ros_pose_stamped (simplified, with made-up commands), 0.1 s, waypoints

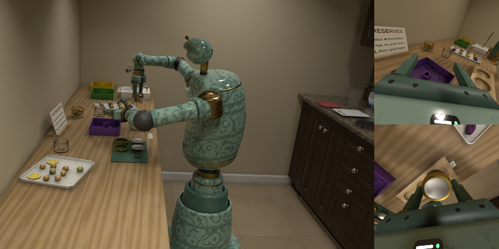R 414 -408 1027, 0 0 -100, -41 -91 0, 71. L 542 -127 997, 59 -80 -12, -80 -60 1, 88. Base. Camera 407 1783 1596, -14 -94 -32, -99 11 10
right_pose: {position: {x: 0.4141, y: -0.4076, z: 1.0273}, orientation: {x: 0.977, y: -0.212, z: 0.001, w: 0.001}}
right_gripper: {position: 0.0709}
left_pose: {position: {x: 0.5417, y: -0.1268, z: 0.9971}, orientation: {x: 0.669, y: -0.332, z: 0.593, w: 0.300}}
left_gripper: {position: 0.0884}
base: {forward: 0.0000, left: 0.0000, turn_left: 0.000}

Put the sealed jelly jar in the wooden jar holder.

right_pose: {position: {x: 0.4059, y: -0.4205, z: 1.0124}, orientation: {x: 0.978, y: -0.209, z: 0.001, w: 0.004}}
right_gripper: {position: 0.0612}
left_pose: {position: {x: 0.5422, y: -0.1263, z: 0.9970}, orientation: {x: 0.668, y: -0.333, z: 0.592, w: 0.303}}
base: {forward: 0.0004, left: 0.0000, turn_left: 0.000}
